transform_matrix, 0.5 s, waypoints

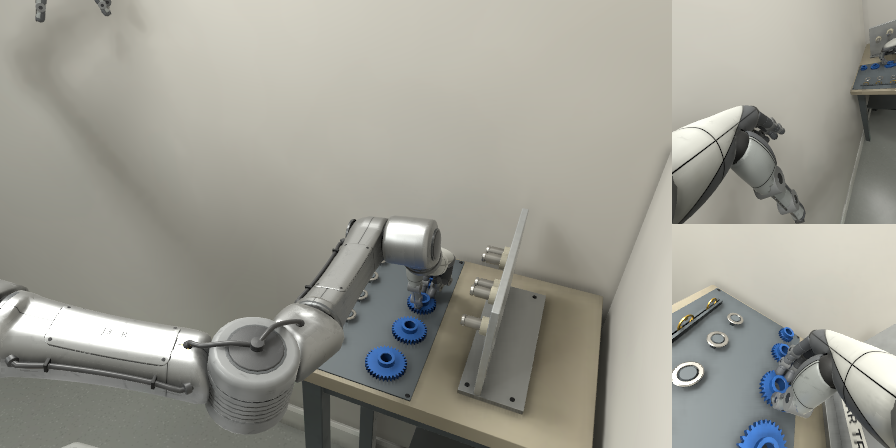R 813 -258 26, 0 0 -100, 89 45 0, 24, tips 15 30 134, 26 71 135, 7 70 135, -11 44 71. L 396 404 450, 0 0 -100, -100 0 0, 104, tips 9 10 133, 25 -112 135, 6 -113 135, -11 -113 131. Base. Camera 280 -862 758, 40 71 -58, 87 -49 0
right matrix: -0.450 0.893 -0.002 0.813 0.893 0.450 0.002 -0.258 0.003 -0.001 -1.000 0.026; gripper: 0.024; thumb: 0.015 0.030 0.134; index: 0.026 0.071 0.135; middle: 0.007 0.070 0.135; ring: -0.011 0.044 0.071
left matrix: 0.001 -1.000 -0.003 0.396 -1.000 -0.001 -0.001 0.404 0.001 0.003 -1.000 0.450; gripper: 0.104; thumb: 0.009 0.010 0.133; index: 0.025 -0.112 0.135; middle: 0.006 -0.113 0.135; ring: -0.011 -0.113 0.131
base: 0.000 0.000 0.000

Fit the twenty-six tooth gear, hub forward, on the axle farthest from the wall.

right matrix: -0.450 0.893 -0.003 0.813 0.893 0.450 0.002 -0.257 0.003 -0.001 -1.000 0.024; gripper: 0.007; thumb: 0.017 0.051 0.128; index: 0.024 0.060 0.133; middle: 0.007 0.060 0.132; ring: -0.011 0.044 0.068
left matrix: 0.001 -1.000 -0.002 0.396 -1.000 -0.001 -0.001 0.405 0.001 0.002 -1.000 0.450
